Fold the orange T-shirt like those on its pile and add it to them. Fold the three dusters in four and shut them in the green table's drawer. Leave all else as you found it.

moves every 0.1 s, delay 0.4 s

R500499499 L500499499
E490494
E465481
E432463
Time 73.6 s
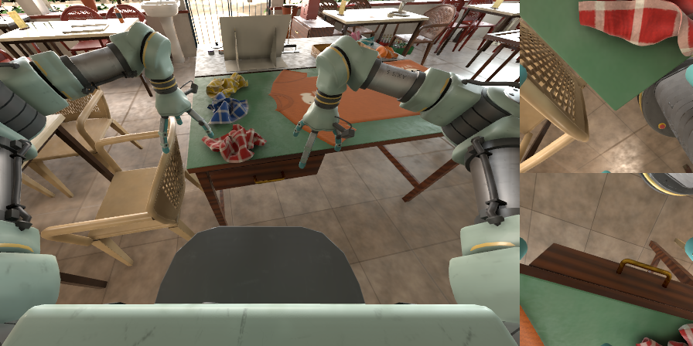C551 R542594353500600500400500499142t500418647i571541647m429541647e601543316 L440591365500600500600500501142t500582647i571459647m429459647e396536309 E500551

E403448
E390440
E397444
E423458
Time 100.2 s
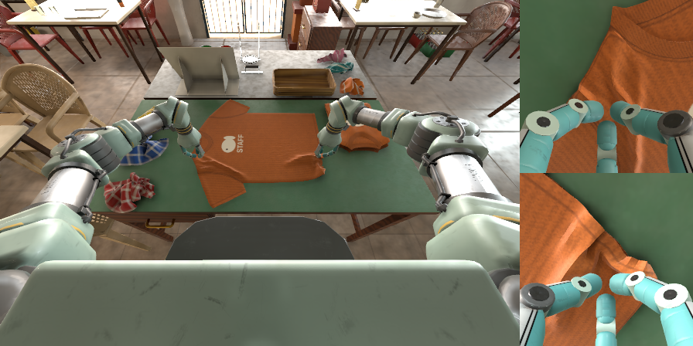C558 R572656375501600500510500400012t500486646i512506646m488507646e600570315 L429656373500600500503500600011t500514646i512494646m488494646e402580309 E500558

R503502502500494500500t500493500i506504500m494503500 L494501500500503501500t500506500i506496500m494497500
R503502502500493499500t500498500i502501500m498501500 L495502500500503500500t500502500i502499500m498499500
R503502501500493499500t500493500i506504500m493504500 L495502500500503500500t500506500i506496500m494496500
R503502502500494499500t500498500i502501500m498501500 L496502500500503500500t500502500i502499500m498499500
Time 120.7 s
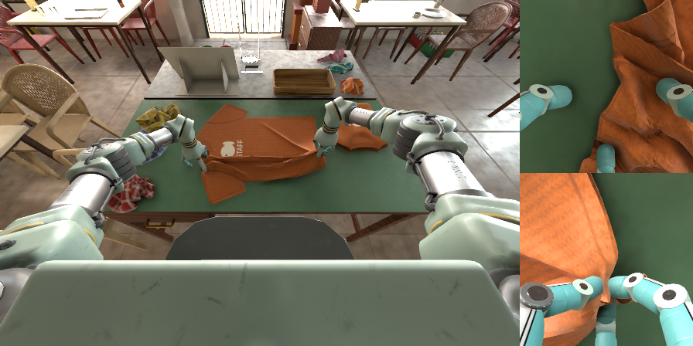C558 R571660380504600500551498414003t500489644i508504644m492504643e593572319 L427674371497600499535502594076t500555646i537479647m465479646e408587309 E500558

L501501498t500477493i468518486m530519487
L502501498t500468487i460523476m540524476
Lt500472488i469518480m532519479
L502498498t500486496i487508495m514508494
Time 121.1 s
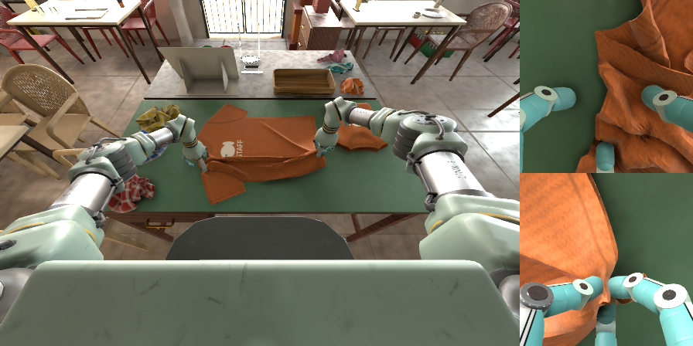C558 R571660379504600500551498414003t500489644i508504644m492504643e593572319 L428674371497600499535502594063t500542646i534480647m468480646e408587310 E500558

Lt500496501i494501502m507502501
L501498498t500500502i498499504m503499503
Lt500498501i498499504m503499503
Lt500495500i495501501m507501500
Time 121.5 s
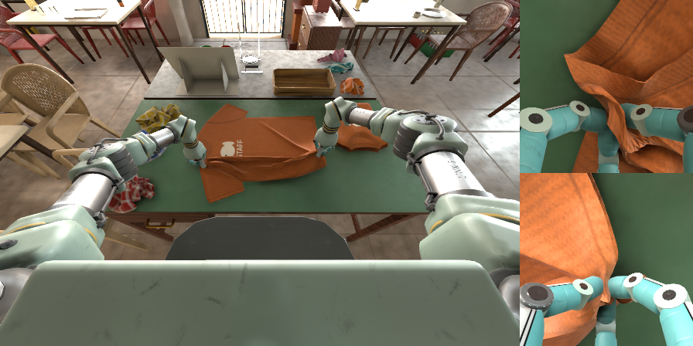C558 R571660379504600500551498414003t500489644i508504644m492504643e593572318 L428674371497600499535502594004t500517638i506499634m494499635e409587309 E500558

Lt500486495i484508491m517509490
Lt500478490i475513482m525514482
Lt500484493i481510488m519510488
Lt500491497i489506494m512506494
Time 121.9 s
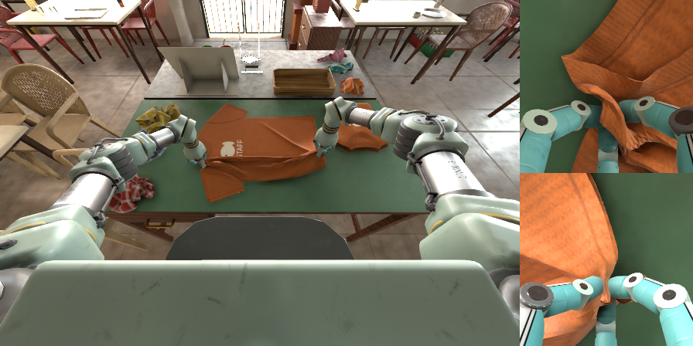C558 R572660379504600500551498414003t500489644i508504644m492504643e593572318 L429674371497600499535502594005t500518643i507498641m493497641e409587310 E500558

Lt500494498i492504496m508505496
Lt500497499i495503498m505503498
Lt500498500i497502499m503502499
Lt500499500i499501499m502502499
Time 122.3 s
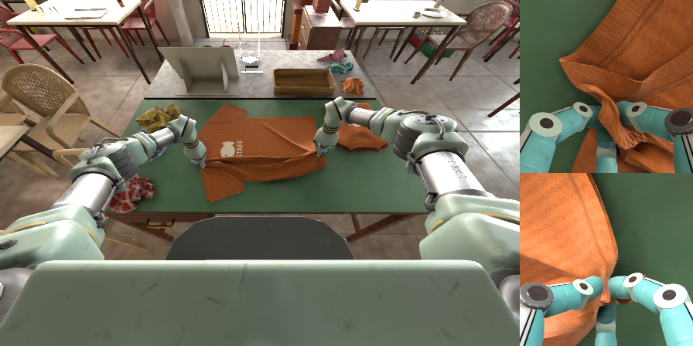C558 R571660379504600500551498414003t500489644i508504644m492504643e593572318 L429674371497600499535502594001t500514644i505497643m495497643e409587310 E500558

Lt500500501i500501500m501501500
Lm500501500
Lt500501500i501500500m498500500
Lt500506501i507496501m492496501
Lt500510501i513492501m486493501
Lt500510501i514492501m485492501
Lt500510502i510494501m486493502
Lt500509502m489494502
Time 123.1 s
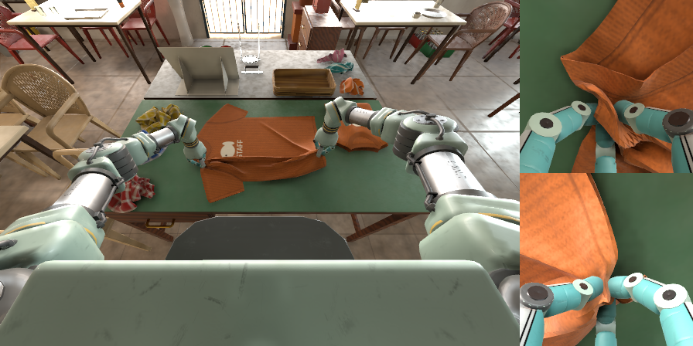C558 R571660379504600500551498414003t500489644i508504644m492504643e593572319 L429674371497600499535502594006t500515645i508496645m493495645e409587310 E500558

Lm491496501
Li500501500m494497501
Lt500497501i496503500m502501501
Lm503502501
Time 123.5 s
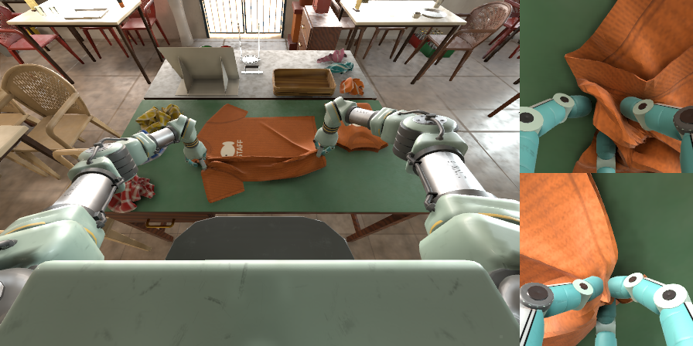C558 R571660379504600500551498414003t500489644i508504644m492504643e593572319 L429674371497600499535502594031t500523645i521488646m480488646e409587310 E500558

Lt500496500i496502500
Lt500496500m504503500
Lm504503500
Lt500494498i492504497m508505497
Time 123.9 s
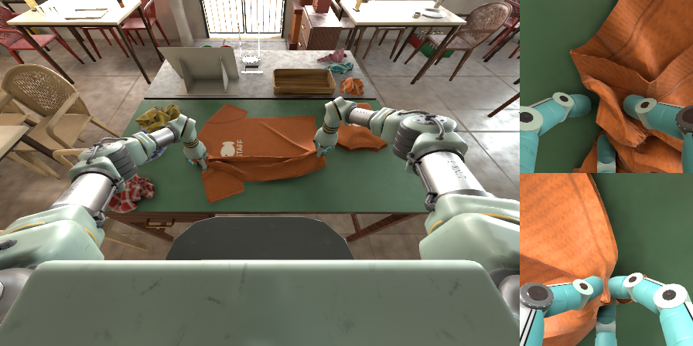C558 R571660380504600500551498414003t500489644i508504644m492504643e593572319 L429674372497600499535502594034t500525647i520489647m476486646e409587310 E500558

Lt500483492i478512487m521512488
Lt500477488i471517480m527516482
Lt500477486i472516477m528516479
Lt500478486i476515479
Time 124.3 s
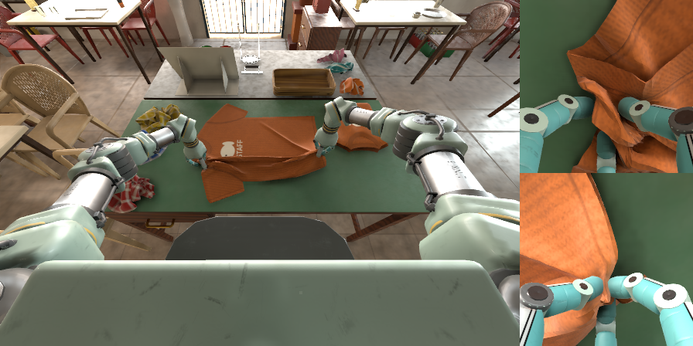C558 R571660379504600500551498414003t500489644i508504644m492504643e592572319 L429674372497600499535502594025t500520646i517490646m481489646e409587310 E500558

Lm522514482
Lt500477486i476516479
Lm522514481
hold
Lt500477485i475516478m523515480
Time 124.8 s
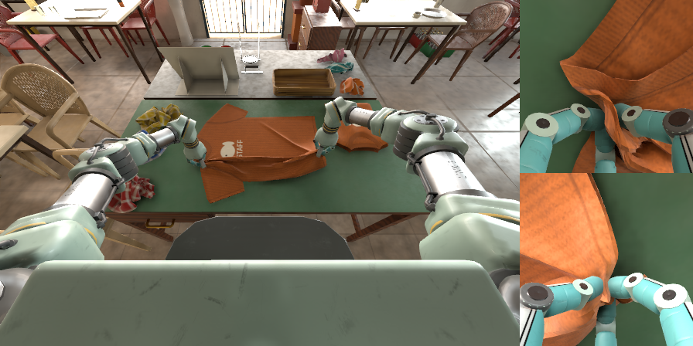C558 R571660379504600500551498414003t500489644i508504644m492504643e593572318 L429674371497600499535502594001t500512643i504495641m494495640e409587310 E500558

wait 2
R500495497 L500492499t500476485i475517477
R500490496 L500484499
R501483494 L499473500
R502477493 L499464501t500476484
R503474492500501500500 L498458501m524515479
R502472491500502500500 L499456500500499500500
R502470490501505501500 L498455498501497500500
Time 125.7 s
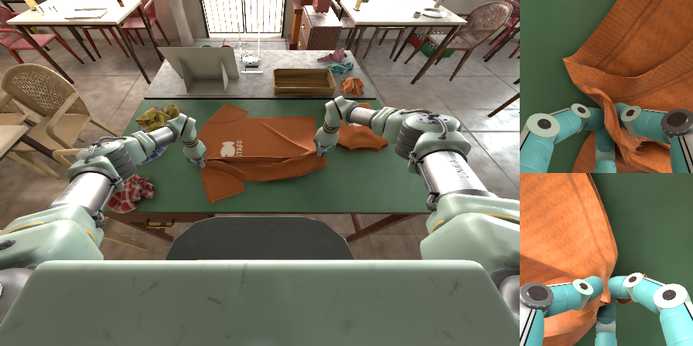C558 R571658379504600500551498414003t500489644i508504644m492504643e593571318 L429672371497600499535502594001t500512644i504495641m494495641e408586309 E500558

R501469490502508501500 L499456497502494499500
R502467489503510502500 L498456496503493499500
R501467489503511502500 L499456496504492498500
R502466489503512502500 L499456495504492498500
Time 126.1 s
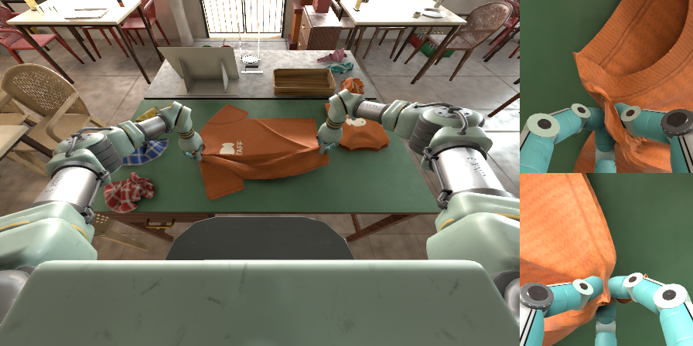C558 R572651377504600500550498413003t500489644i508504644m492504643e598566317 L428659372497600499534502594001t500512644i504495641m494495641e403580310 E500558

R502465489503512502500 L499456494503491499500
R501465488503512502500 L499456493503491499500e487484494
R501464488504512502500 L499456492503492499500
R501463488504512502500 L499457490503492498500
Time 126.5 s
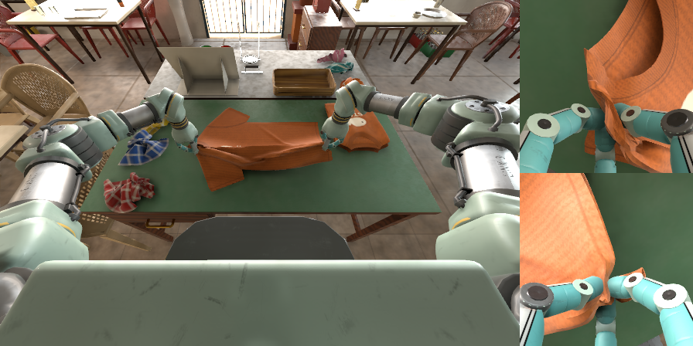C558 R573639374503600504538503408003t500489644i508504644m492504643e607559313 L428644371498600503526497597001t500512644i504495641m494495641e395571308 E500558

R501461488504512502500 L499457490503492498500
R501461486503512502500 L499456489504491498500
R501460486503512502500 L499457488504491499500
R501459486503512502500 L499457487504492499500
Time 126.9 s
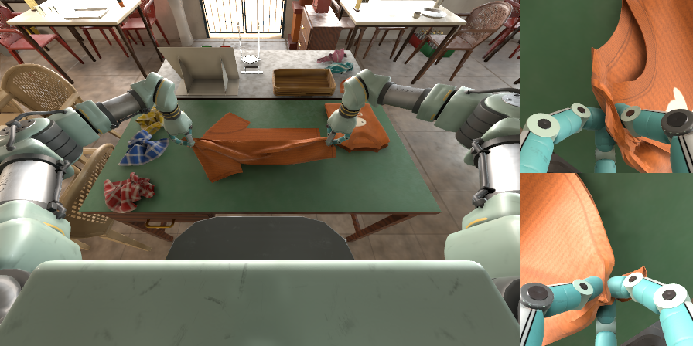C558 R573630371501600507527507404003t500489644i508504644m492504643e611554311 L428632369499600507518494598001t500512644i504495641m494495641e391566306 E500558

R501459486503512502500 L499458486503492499500
R501464487502510501500 L499463487502493499500
R500471489502508501500 L499471490502494499500
R500481493 L500482493
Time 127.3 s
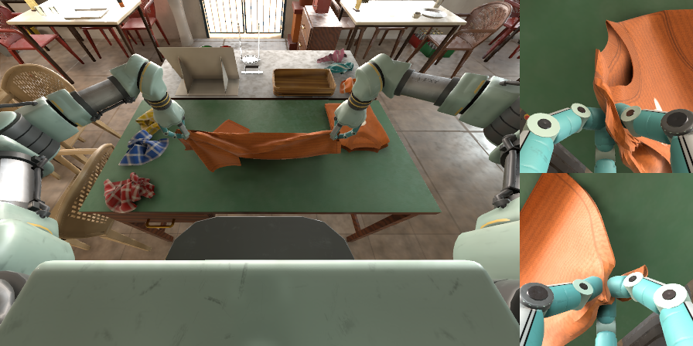C558 R573617367500599511514511402003t500489644i509504644m492504643e617548306 L427618366499599511508489599001t500512644i505495641m494495641e386560303 E500558

hold
R500496498500501500500
hold
hold
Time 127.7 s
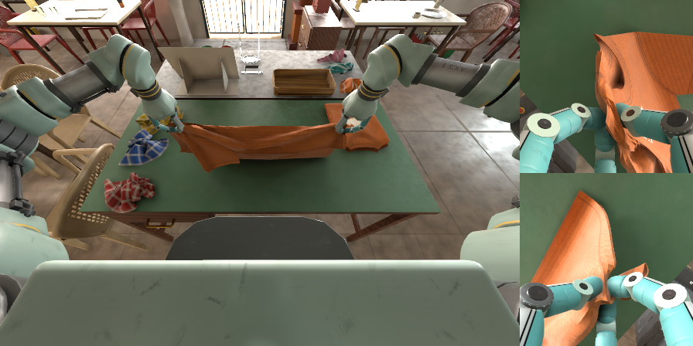C558 R574606364500599514502514401003t500489644i509504644m493504643e621543303 L427607363500599514500486599001t500512644i505495641m494495641e383555301 E500558

hold
L500498498
hold
hold
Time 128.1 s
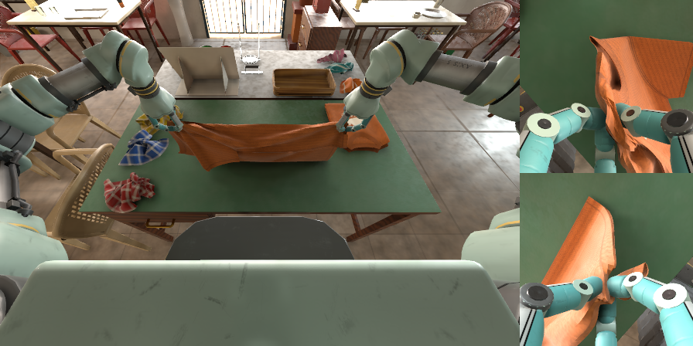C558 R574605363500599514501514401003t500489644i509504644m493504643e621542302 L427606363500599514499486599001t500512644i505495641m494495641e382554300 E500558

hold
hold
hold
hold
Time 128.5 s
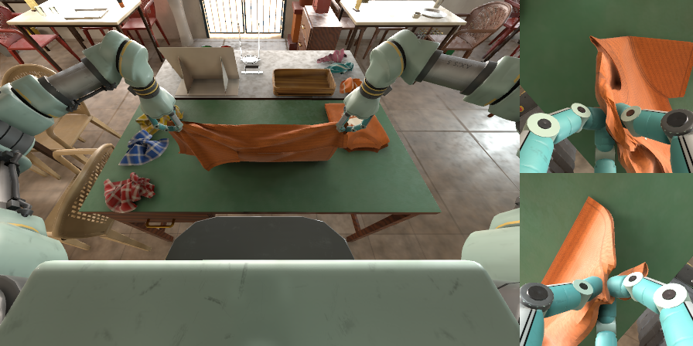C558 R574605363500599514501514401003t500489644i509504644m493504643e621542302 L427606363500599514499486599001t500512644i505495641m494495641e382554300 E500558

hold
hold
R500491497 L500491497501500500500
R500482495501500500500 L500482494
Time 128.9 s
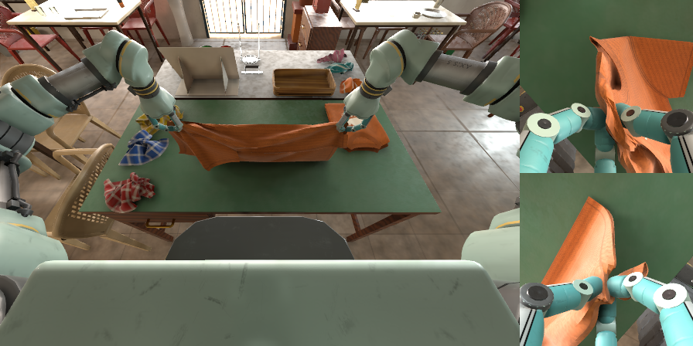C558 R574605363500599514501514401003t500489644i509504644m493504643e621542302 L427606363500599514499486599001t500512644i505495641m494495641e382554300 E500558

R500469490503500500500 L499469490502500500500
R500460486 L499460486503500500500
R501455483504501500500 L500455482504500500500
R501454481504501500500 L500453480504500500500
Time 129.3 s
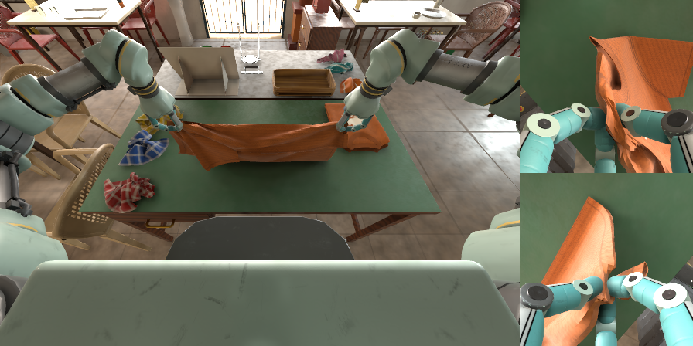C558 R574604363500599514501514401003t500489644i509504644m493504643e621542302 L427605362500599514499486599001t500512644i505495641m494495641e382554300 E500558

R501456479504500500500 L499455479504500500500
R501458478503500500500 L499456478503500500500
R500460477503500500500 L499459477503500500500
R500461476503500500500 L500460475503500500500
